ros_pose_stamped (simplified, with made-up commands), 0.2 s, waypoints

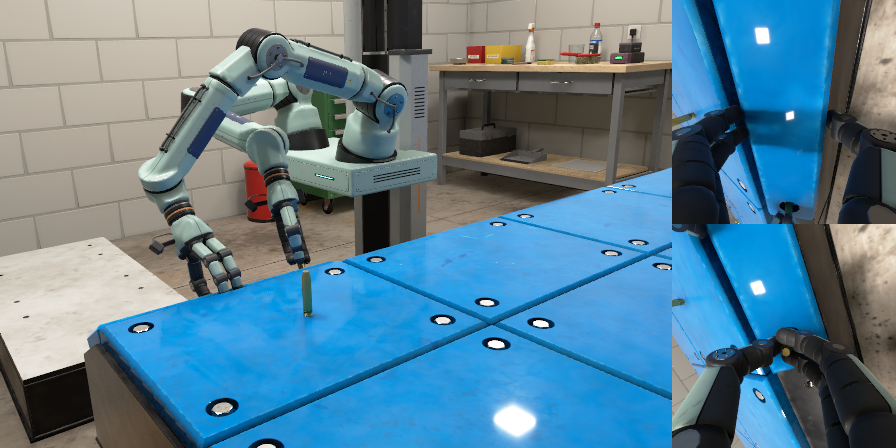R 467 421 47, 12 58 -80, -43 -70 -57, 0, tips 0 -12 176, 15 -1 173, -15 8 176. L 666 432 13, -10 62 -78, -2 -79 -62, 103, tips 0 63 177, 15 -64 179, -15 -61 177. Camera 1141 1492 483, -57 -78 -28, -80 60 -3
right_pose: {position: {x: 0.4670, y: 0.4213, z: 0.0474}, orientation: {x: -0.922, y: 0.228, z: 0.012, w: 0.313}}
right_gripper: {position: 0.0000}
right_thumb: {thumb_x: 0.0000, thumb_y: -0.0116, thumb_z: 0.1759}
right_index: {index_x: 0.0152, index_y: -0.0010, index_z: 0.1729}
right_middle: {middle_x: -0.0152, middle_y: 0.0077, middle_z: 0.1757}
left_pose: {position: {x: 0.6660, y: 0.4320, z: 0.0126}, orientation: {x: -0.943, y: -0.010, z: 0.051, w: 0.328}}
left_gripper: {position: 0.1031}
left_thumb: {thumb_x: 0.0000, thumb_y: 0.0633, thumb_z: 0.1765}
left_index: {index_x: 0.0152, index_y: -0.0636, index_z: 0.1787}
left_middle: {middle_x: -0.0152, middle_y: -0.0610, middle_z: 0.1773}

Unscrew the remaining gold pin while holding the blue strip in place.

right_pose: {position: {x: 0.4649, y: 0.4164, z: 0.0451}, orientation: {x: -0.949, y: 0.055, z: -0.047, w: 0.306}}
right_thumb: {thumb_x: 0.0000, thumb_y: 0.0167, thumb_z: 0.1594}
right_index: {index_x: 0.0152, index_y: -0.0100, index_z: 0.1675}
right_middle: {middle_x: -0.0152, middle_y: -0.0118, middle_z: 0.1662}
left_pose: {position: {x: 0.6660, y: 0.4350, z: 0.0129}, orientation: {x: -0.943, y: -0.010, z: 0.049, w: 0.328}}
left_gripper: {position: 0.0880}
left_thumb: {thumb_x: 0.0000, thumb_y: 0.0520, thumb_z: 0.1773}
left_index: {index_x: 0.0152, index_y: -0.0599, index_z: 0.1785}
left_middle: {middle_x: -0.0152, middle_y: -0.0554, middle_z: 0.1782}
